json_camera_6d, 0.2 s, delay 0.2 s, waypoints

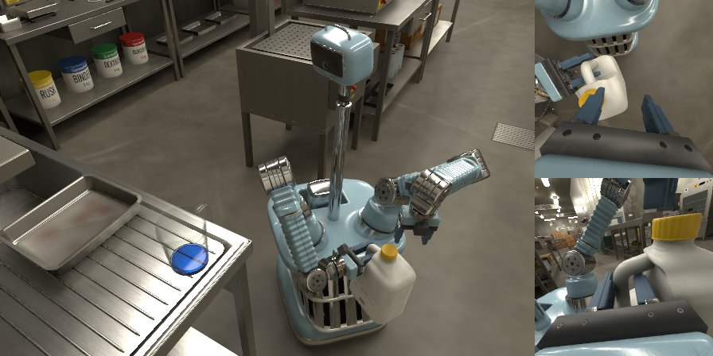R 331 225 1239, 90 -30 32, 44 54 -72, 34. L 412 172 1136, 4 67 74, 99 4 -10, 66. Camera 1704, -4 -78 -63
{"right": {"position": [0.331, 0.225, 1.239], "rotation": [-0.044, -0.784, -0.619, 0.439, 0.541, -0.717], "gripper": 0.034}, "left": {"position": [0.412, 0.172, 1.136], "rotation": [0.094, -0.743, 0.663, 0.995, 0.041, -0.096], "gripper": 0.066}}

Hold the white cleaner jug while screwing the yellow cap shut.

{"right": {"position": [0.288, 0.150, 1.191], "rotation": [-0.057, -0.797, -0.601, 0.239, 0.573, -0.784], "gripper": 0.000}, "left": {"position": [0.481, 0.151, 1.152], "rotation": [0.079, -0.749, 0.658, 0.996, 0.026, -0.091], "gripper": 0.066}}
